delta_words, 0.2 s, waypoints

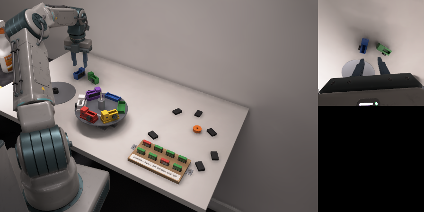R -312 663 1147, 0 100 0, 99 0 -15, 39. Camera 759, 5 61 79, 100 -8 0

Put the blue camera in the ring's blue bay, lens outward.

R left 11 down 18 away 38 cw 13
